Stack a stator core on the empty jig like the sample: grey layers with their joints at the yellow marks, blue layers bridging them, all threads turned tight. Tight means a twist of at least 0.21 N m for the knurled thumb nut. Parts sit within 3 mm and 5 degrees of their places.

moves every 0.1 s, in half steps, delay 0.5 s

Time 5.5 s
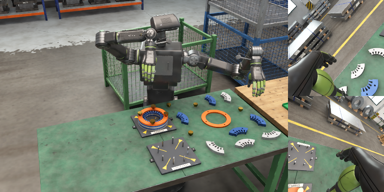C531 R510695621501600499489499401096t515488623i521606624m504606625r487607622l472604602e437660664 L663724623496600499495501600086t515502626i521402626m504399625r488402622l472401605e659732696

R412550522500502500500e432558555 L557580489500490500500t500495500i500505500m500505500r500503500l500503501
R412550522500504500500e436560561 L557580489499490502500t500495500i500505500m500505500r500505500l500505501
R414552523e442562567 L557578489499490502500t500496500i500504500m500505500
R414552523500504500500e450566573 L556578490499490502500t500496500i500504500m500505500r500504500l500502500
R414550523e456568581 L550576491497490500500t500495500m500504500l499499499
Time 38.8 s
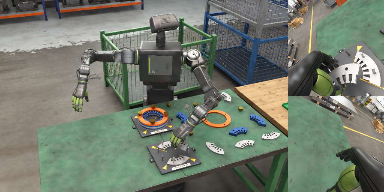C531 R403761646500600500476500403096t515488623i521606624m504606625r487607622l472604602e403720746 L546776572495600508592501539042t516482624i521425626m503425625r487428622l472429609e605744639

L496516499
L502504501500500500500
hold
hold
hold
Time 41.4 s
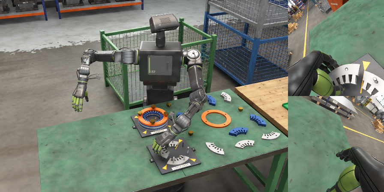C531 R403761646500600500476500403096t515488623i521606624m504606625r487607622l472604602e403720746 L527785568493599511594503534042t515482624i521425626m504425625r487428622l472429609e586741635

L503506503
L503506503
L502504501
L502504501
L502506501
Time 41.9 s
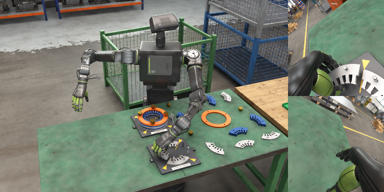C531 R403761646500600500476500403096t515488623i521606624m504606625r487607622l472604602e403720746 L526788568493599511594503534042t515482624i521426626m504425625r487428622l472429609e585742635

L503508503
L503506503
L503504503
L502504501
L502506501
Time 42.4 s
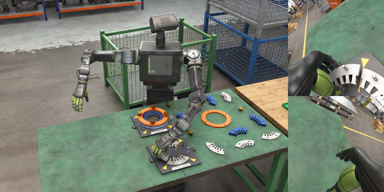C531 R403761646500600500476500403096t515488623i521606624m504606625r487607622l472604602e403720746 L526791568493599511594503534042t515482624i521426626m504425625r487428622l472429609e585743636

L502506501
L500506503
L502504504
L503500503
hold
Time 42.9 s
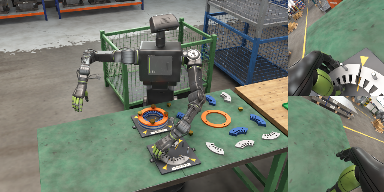C531 R403761646500600500476500403096t515488623i521606624m504606625r487607622l472604602e403720746 L527794568493599511594503534042t515482624i521426626m504425625r487428622l472429609e584743636

L503498503
hold
L503500503t501482496i499509498m500504499
Lt500494500i500503500m500501500r500501500
Lt500501500i500499500m500499500r500499500l500499500
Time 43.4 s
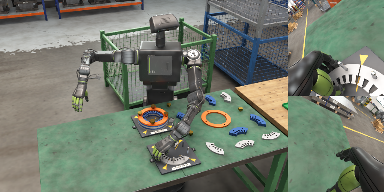C531 R403761646500600500476500403096t515488623i521606624m504606625r487607622l472604602e403720746 L526796568493599511594503534042t515482624i521426626m504425625r487428622l472429609e583744636

Lt500503500i500497500m500497500r500496500l500496500
Lt500505500i500495500m500495500r500495500l500494500
Lt500508500i500492500m500490500r500489500l501489500
Lt500508500i500494500m500490500
Lm500492500l500494500
L502498501t500504500l499496500
Li500501500
L502494501t501500500m500502501
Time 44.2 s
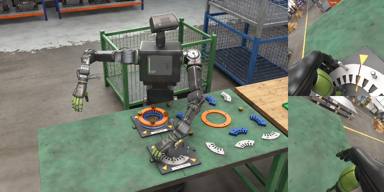C531 R403761646500600500476500403096t515488623i521606624m504606625r487607622l472604602e403720746 L527796568493599511594503534050t515486624i521421626m504421625r487424622l472424609e583744636

L503476503t501492500i500502500m500501501
L503454503t501483499i500506500m500504500e517486493
L502438501t501476497i500511499m500506499e518478489
L500432503t499505500i500498500m500502500
L500442503
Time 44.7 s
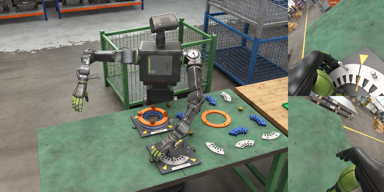C531 R403761646500600500476500403096t515488623i521606624m504606625r487607622l472604602e403720746 L526796568493599511594503534063t515493624i521417626m504413625r487416622l472414609e583743636

L502454501i500493500
L503476503
hold
L502498501
hold
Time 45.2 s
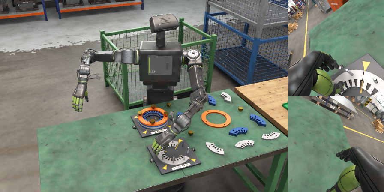C531 R403761646500600500476500403096t515488623i521606624m504606625r487607622l472604602e403720746 L526781568493599511594503534051t515484624i521419626m504417625r487416622l472414609e588739634

hold
B495503506
B487507516
B477512527
B468517537
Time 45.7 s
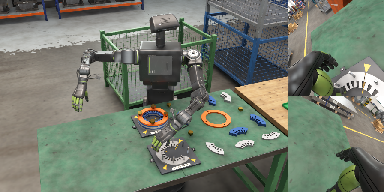C531 R403761646500600500476500403096t515488623i521606624m504606625r487607622l472604602e403720746 L526778568493599511594503534058t515490624i521417625m504417626r487416622l472414609e588738634

B460521546
B453524554
B447527560
B444528564
B442528566
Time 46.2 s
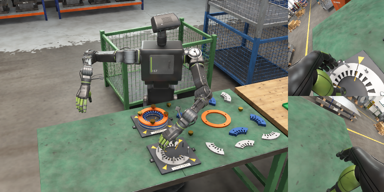C531 R415761645500600500483500401096t515488623i521606624m504606625r487607622l472604602e407720746 L543779577493599511591502541058t515490624i521417625m504417626r487416622l472414609e601739648

B441528567
B442528567
B445527564
B449525558
B455523551
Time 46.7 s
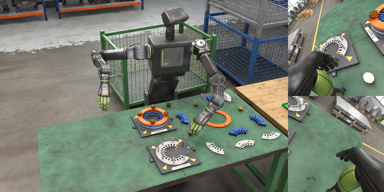C531 R447761649500600500504500400096t515488623i521606624m504606625r487607622l472604602e417720745 L587778609490599509581503559058t515490624i521417625m504417626r487416622l472414609e625738683

B463520544
B471515535
B479511524
B489506513
hold
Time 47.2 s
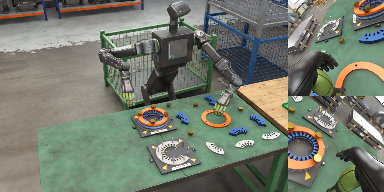C531 R482761661500600500528500404096t515488623i521606624m504606625r487607622l472604602e430720747 L627778656488599506565503576058t515490624i521417625m504417626r487416622l472414609e646738738

hold
hold
hold
hold
hold
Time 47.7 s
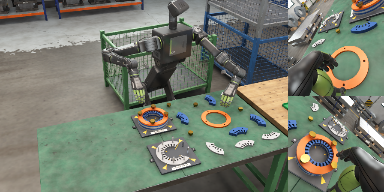C531 R495761669500600499537499407096t515488623i521606624m504606625r487607622l472604602e436720749 L640778678488599504557503582058t515490624i521417625m504417626r487416622l472414609e651738766

hold
hold
hold
hold
L509502526500510500500
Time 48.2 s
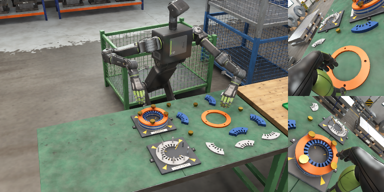C531 R495761668500600500537500407096t515488623i521606624m504606625r487607622l472604602e436720749 L640778677488599505557503582058t515490624i521417625m504417626r487416622l472414609e651738766

L516506551498520499500t500501500i500499500m500499500r501499500l500499500
L523510568498528499500
L527514579498532499500t500502500i500498500m500499500
L527514582500534500500i500499500
L527514582500536500500i500499500m500499500r500499500l500499500
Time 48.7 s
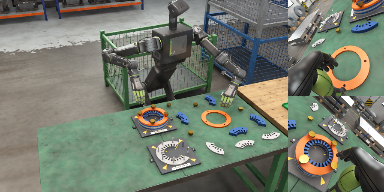C531 R495761668500600500537500407096t515488623i521606624m504606625r487607622l472604602e436720749 L640779679488599505559503581058t515490624i521417625m504416626r487416622l472414609e652739767

L527514582500536500500
L529514583501534498500t500501500i500499500m500499500r500498500l501499500
L529514583501534498500m500499500
L529514583501536498500t500501500i500499500m500498500l500499500
L528512580501534498500i500499500m500499500
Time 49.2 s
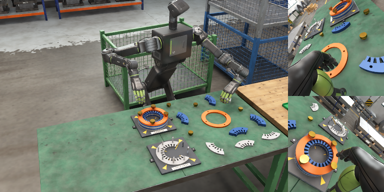C531 R495761668500600500537500407096t515488623i521606624m504606625r487607622l472604602e436720749 L647782699492599506581503559061t515491624i521415625m504415625r488415622l472413609e661745780

L525512575502532501500
L518518555502524501500
L511518533503514500500
L505512515
hold
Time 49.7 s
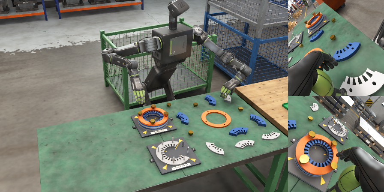C531 R495761668500600500537500407096t515488623i521606624m504606625r487607622l472604602e436720749 L655787722496600508596501529064t515492624i521414625m504414625r488413622l472411609e667748793

L500498503500500500500
hold
L500500503
L502512501500498500500
L502524501500498503500
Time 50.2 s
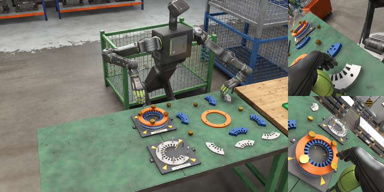C531 R495761668500600500537500407096t515488623i521606624m504606625r487607622l472604602e436720749 L658790730497600509598501517064t515492624i521414625m504414625r488413622l472411609e668749797

L500528503500498503500
L500522503
L500516503
L500510503
hold
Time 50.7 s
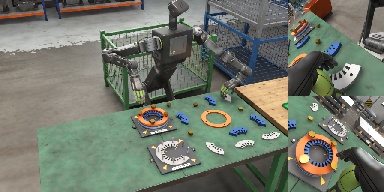C531 R495761668500600500537500407096t515488623i521606624m504606625r487607622l472604602e436720749 L658793730496599509598502518064t515492624i521414625m504414625r488413622l472411609e668749797

hold
L500498503t500494500i500506500m500506500r500505500l500504500
Lt500488500i500512500m500512500r500511500l500510500
Lt500488500i500512500m500512500r500512500l500510500
Lt500499500i500512500m500512500l500510500
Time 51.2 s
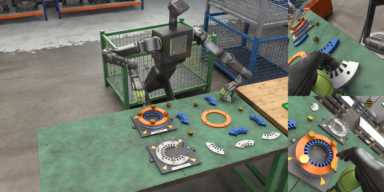C531 R495761668500600500537500407096t515488623i521606624m504606625r487607622l472604602e436720749 L658797730496599509598502519064t515492624i521414625m504414625r488413622l472411609e667751797

Li500503500m500506500r500501499l500507500
Lt500490499i500503499m500499499r500502499
Lt501478497i500505499m500499499
Lt502473495i499509498m500502498r500503500
L500494503t501477496m500504499
L500480503t501476495i500514497m500508498l500503500
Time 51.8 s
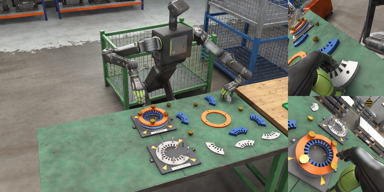C531 R495761668500600500537500407096t515488623i521606624m504606625r487607622l472604602e436720749 L658797730496599509598502519046t515488625i521427626m504428626r488423622l472425610e667751797

L500460503t500477495i500515497r500505499
L502434501
L500416503t500476495e518470497
L499420502e517470496
L499440502e511478494
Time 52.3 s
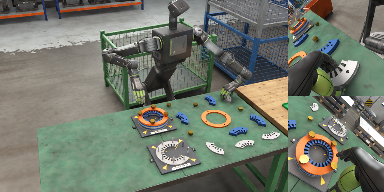C531 R495761668500600500537500407096t515488623i521606624m504606625r487607622l472604602e436720749 L658797730496599510598502519044t516484624i520425626m504425625r488422622l472427609e667751797

L502468501
hold
L500496503
hold
hold
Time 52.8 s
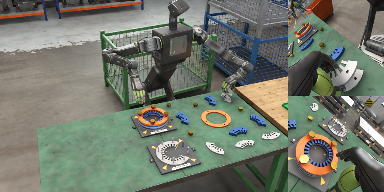C531 R495761668500600500537500407096t515488623i521606624m504606625r487607622l472604602e436720749 L658780730496599509598502518043t516484625i521425626m504426625r488422622l472430610e671744797

Lt499476494
B501498500
B503494498
B507487496
B511479495
B514471493
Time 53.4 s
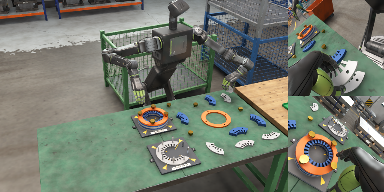C531 R495761668500600500537500407096t515488623i521606624m504606625r487607622l472604602e436720749 L658777730496599509598502519043t516484625i521425626m504426625r488422622l472430610e671744796

B517465491
B520460490
B522455489
B524450487
B526446486
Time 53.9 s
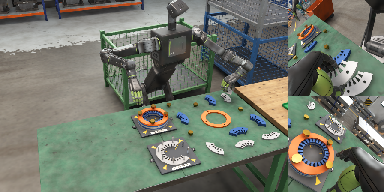C531 R488760661500600499536499407096t515488623i521606624m504606625r487607622l472604602e430720742 L652777721496599509599503517043t515484624i521426626m504426625r488422622l472430610e666744786

B528443485
Lt499476495m501506499 B530440485
B531438484
B530437484
B530437484
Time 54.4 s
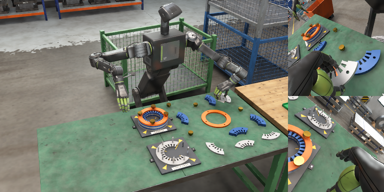C531 R466761640500600500531500405096t515488623i521606624m504606625r487607622l472604602e412720724 L632777692496599510599502512043t515484624i521426626m504426625r488422622l472430610e649744757

B530439485
B529441485
B528443485
B526446486
B524450488
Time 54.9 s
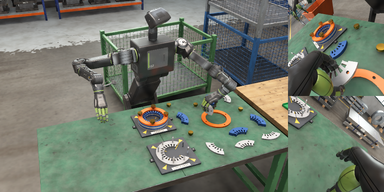C531 R434761613500600500525500403096t515488623i521606624m504606625r487607622l472604602e386720701 L604777655497599510600502506043t514484624i521426626m504426626r488422622l472430610e625744719

B522455489
B520460490
B517466491
B514473493
B510480495
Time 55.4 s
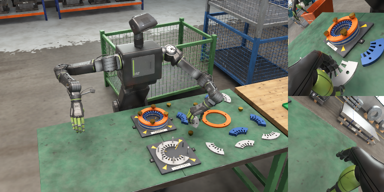C531 R405761591500600500520500402096t515488623i521606624m504606625r487607622l472604602e362720681 L577777623498599510600502501043t514484624i521426626m504426626r488422622l472430610e602744687

B506487497
B503494498
hold
hold
hold
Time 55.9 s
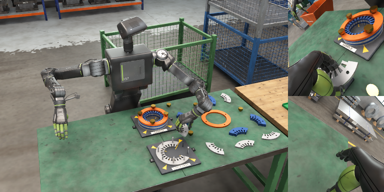C531 R388761579500600500517500401096t515488623i521606624m504606625r487607622l472604602e348720671 L561777606498599510600502498043t514484624i521426626m504426626r488422622l472430610e588744669

hold
L499496480500492500500
L503494460498484499500
L504492443498478499500
L504492432498472499500
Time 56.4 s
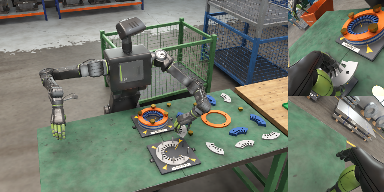C531 R387761579500600500517499401096t515488623i521606624m504606625r487607622l472604602e347720670 L560777605498599510600502497043t514484624i521426626m504426626r488422622l472430610e587744667

L505492430498472499500
L505494436497474497500
L502500454497482497500t501476495i501513497m499507498
L503508476498490499500
R502496504 L502506491
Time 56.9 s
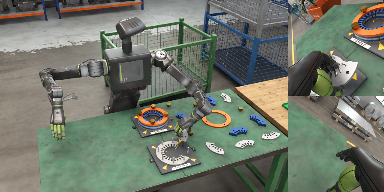C531 R387761578500600500517500401096t515488623i521606624m504606625r487607622l472604602e347720670 L560777595497599510599502511043t514484624i521426626m504426626r488422622l472430610e584742662

hold
hold
hold
L502504504500494503500
L503512505499492504500
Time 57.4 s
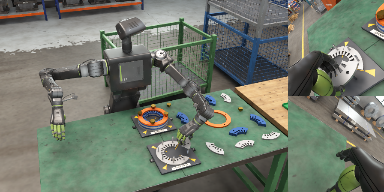C531 R387761578500600500517500401096t515488623i521606624m504606625r487607622l472604602e347720670 L561779581496600509596501528043t514484624i522426625m503426625r488422622l472430610e578738653

L505508504499494504500
hold
L500496503
hold
hold
hold
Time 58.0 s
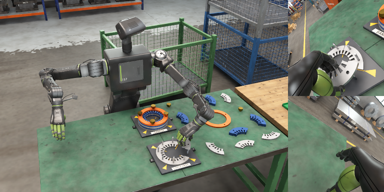C531 R387761578500600500517500401096t515488623i521606624m504606625r487607622l472604602e347720670 L561781581494599508595503532043t514484624i522426625m503426625r488422622l472430610e578740654

hold
L502496504
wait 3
L500496503
L500500503
L500504503
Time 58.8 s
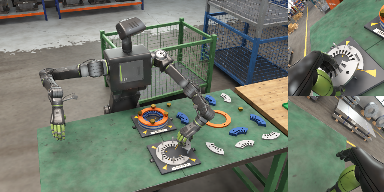C531 R387761578500600500517500401096t515488623i521606624m504606625r487607622l472604602e347720670 L561781582494599508595503532043t514484624i522426625m503426625r488422622l472430610e578740654

L500506503
L502506501
L502506501t502476495i499513497m501506498
L500506503
L500506503
L500506503
L500506503
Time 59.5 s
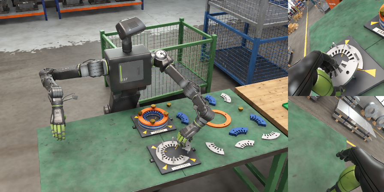C531 R387761578500600500517500401096t515488623i521606624m504606625r487607622l472604602e347720670 L561783582494599508595503532043t514484624i522426625m503426625r488422622l472430610e578741654

L500508503
L500508503
L500506503
L502508504
L500508503
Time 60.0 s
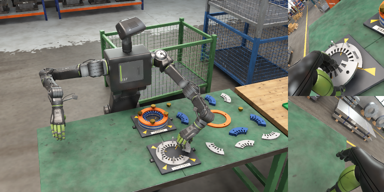C531 R387761578500600500517500401096t515488623i521606624m504606625r487607622l472604602e347720670 L561786582494599508595503532043t515485624i521426625m504427625r488422622l472430610e577742654

L500506503
L500506503
L500506503
L500506503
L500508503
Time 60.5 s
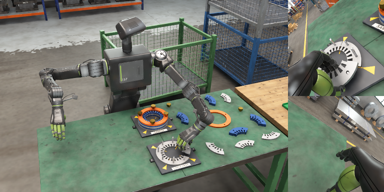C531 R387761578500600500517500401096t515488623i521606624m504606625r487607622l472604602e347720670 L561789582494599509595503532043t515485624i521426625m504427625r488422622l472430610e576743654

L500508503501500498500
L500506503
L500506503
L502506504
L502506504
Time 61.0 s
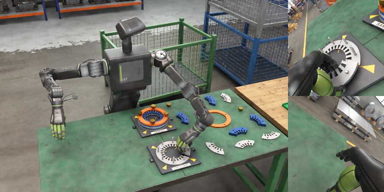C531 R387761578500600500517500401096t515488623i521606624m504606625r487607622l472604602e347720670 L561792582494599508595503532043t515485624i521426625m504427625r488422622l472430610e576743654

L500508503
L500506503
hold
hold
Lt500487498i500507499m500503499r500502500
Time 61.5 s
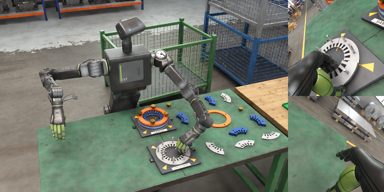C531 R387761578500600500517500401096t515488623i521606624m504606625r487607622l472604602e347720670 L561795582494599509595502532043t515485624i521426625m504427625r488422622l472430610e575744654

Lt501500500i500501500m500501500r500500501
Lt500502500i500498500m500498500r500498500l500498500
Lt500503500i500496500m500495500r500496500l500495500
Lt500508500i500489500m500487500r500490499l500484500
L502498501t500509500i500489500m500488500r500493500l501486500
Lt500504500r500496500
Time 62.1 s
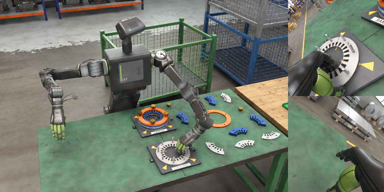C531 R387761578500600500517500401096t515488623i521606624m504606625r487607622l472604602e347720670 L561796582494599509595503532045t514486624i521426625m504427625r488422622l472430610e574744654

Ll501497500
Lt501498500l500497500
Lm500500501
L502482504
L502456507
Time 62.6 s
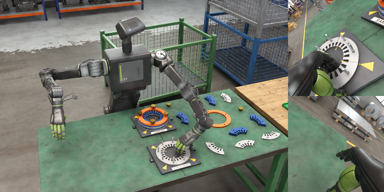C531 R387761578500600500517500401096t515488623i521606624m504606625r487607622l472604602e347720670 L561796582494599509595503532067t514495624i521414625m504414625r488413622l473414610e574744654

L503438524499500502500
L504436554e548506555
L507454583500498500500e558516579
L510480601e555522595
L512500608
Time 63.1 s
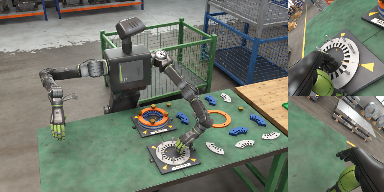C531 R387761578500600500517500401096t515488623i521606624m504606625r487607622l472604602e347720670 L561791582494599509595502532065t515493624i521413625m504413626r488413622l473412610e576743654

L511506610500498503500
L511506610500496503500
L511506610
L511506610500498500500
L512506611
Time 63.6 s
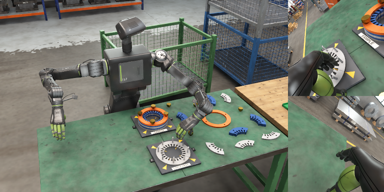C531 R387761578500600500517500401096t515488623i521606624m504606625r487607622l472604602e347720670 L563782604495600508594502533065t515493624i521413625m504413626r488413622l473412610e590748677

L512506611502498501500
L514506610502496501500
L513506601
L510506583500498500500
L508506570
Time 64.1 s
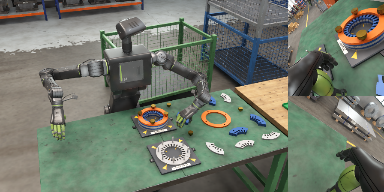C531 R387761578500600500517500401096t515488623i521606624m504606625r487607622l472604602e347720670 L565783631495600507594502535065t515493624i521413625m504413626r488413622l473412610e597747702

Re500500500 L507512556501500498500e511350494
L507526535e502436491
L506530518e500496500
L502518510e500510500
L502504504e499508502
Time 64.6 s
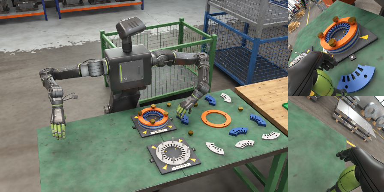C531 R387761579500600499517499401096t515488623i521606624m504606625r487607622l472604602e347720670 L568785657495600507593502537065t515493624i521413625m504413626r488413622l473412610e603722729

hold
hold
hold
hold
hold
